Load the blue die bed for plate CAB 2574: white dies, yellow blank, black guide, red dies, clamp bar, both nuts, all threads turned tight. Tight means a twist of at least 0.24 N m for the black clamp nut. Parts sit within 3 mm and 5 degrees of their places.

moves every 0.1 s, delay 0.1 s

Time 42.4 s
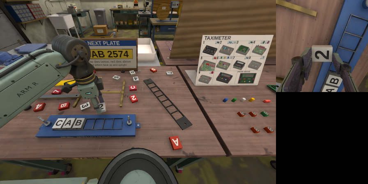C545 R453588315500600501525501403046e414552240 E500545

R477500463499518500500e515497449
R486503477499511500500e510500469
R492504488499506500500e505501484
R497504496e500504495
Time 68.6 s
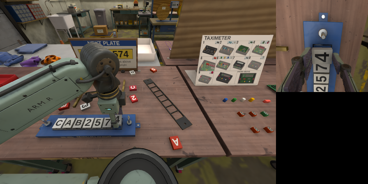C545 R477589302500600500503500400046e414552243 E500545

hold
hold
hold
R499502500
R499505501
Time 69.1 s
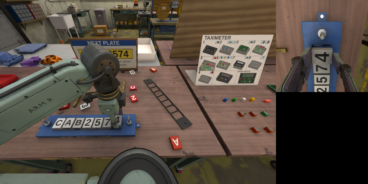C545 R477589302500600499502499400046e414552243 E500545

R499507501
R500507500
R500507500
R500505500
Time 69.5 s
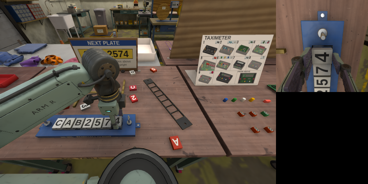C545 R477592302500600499502499400046e413554243 E500545

R500504500
R500503500
hold
hold
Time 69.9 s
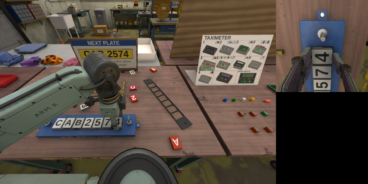C545 R477594302500600499502499400046e413555243 E500545

R500500500
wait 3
R500500500500500500510
hold
hold
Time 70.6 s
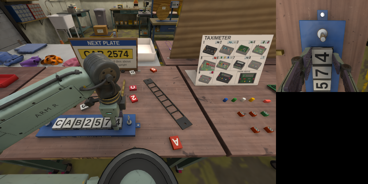C545 R477594302500600499502499400048e413555243 E500545

hold
R500497500500500500515
R500491500
R499488502
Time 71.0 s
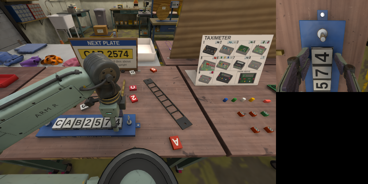C545 R477594302500600499502499400059e413555243 E500545

R497488505
R492492513e503488499
R485496525e506481498
R477499538e504486507
